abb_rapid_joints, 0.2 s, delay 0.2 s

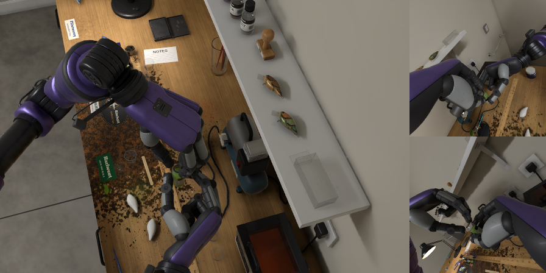R joints 57 4 -68 105 2 -37 137, 647 382 246, -7 100 0, 100 7 0, 26, tips 26 54 217, 41 106 220, 11 106 219, -17 74 98, -39 73 89. L joints 66 53 -16 118 87 -100 12, 644 393 306, 5 -8 -100, -77 63 -9, 21, tips 26 -58 218, 42 -106 219, 11 -105 219, -17 -71 107, -38 -69 97. Torso joints 408. Camera 544 -145 1366, 16 48 -86, 96 -29 1
T_ROB_R: MoveAbsJ [57.4,3.8,-68.1,105.2,1.9,-37.1,137.1], vmax, fine, tool0;
T_ROB_R: g_MoveTo 26.4;
T_ROB_R: Set_thumb [26.1,53.7,217.4];
T_ROB_R: Set_index [41.1,106.4,219.5];
T_ROB_R: Set_middle [10.7,106.3,218.8];
T_ROB_R: Set_ring [-17.3,74.5,98.3];
T_ROB_R: Set_little [-38.9,72.9,89.1];
T_ROB_L: MoveAbsJ [65.7,53.4,-16.5,117.6,87.1,-99.7,12.0], vmax, fine, tool0;
T_ROB_L: g_MoveTo 20.7;
T_ROB_L: Set_thumb [26.5,-58.4,217.6];
T_ROB_L: Set_index [41.6,-105.7,219.2];
T_ROB_L: Set_middle [11.2,-104.8,219.0];
T_ROB_L: Set_ring [-17.0,-71.1,107.4];
T_ROB_L: Set_little [-37.5,-68.8,97.2];
Set_torso [408.3];

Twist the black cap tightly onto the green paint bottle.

T_ROB_R: MoveAbsJ [57.4,3.6,-68.1,105.0,1.9,-37.2,137.0], vmax, fine, tool0;
T_ROB_R: g_MoveTo 11.7;
T_ROB_R: Set_thumb [29.5,83.4,208.4];
T_ROB_R: Set_index [38.5,90.0,214.0];
T_ROB_R: Set_middle [10.6,94.5,214.1];
T_ROB_R: Set_ring [-17.5,74.9,98.2];
T_ROB_R: Set_little [-38.0,72.6,89.1];
T_ROB_L: MoveAbsJ [70.2,56.9,-20.1,115.9,88.5,-98.3,14.0], vmax, fine, tool0;
T_ROB_L: g_MoveTo 41.9;
T_ROB_L: Set_thumb [26.5,-47.4,217.6];
T_ROB_L: Set_index [41.6,-116.1,219.2];
T_ROB_L: Set_middle [11.1,-115.8,219.0];
T_ROB_L: Set_ring [-16.9,-70.3,113.8];
T_ROB_L: Set_little [-37.3,-68.3,104.6];
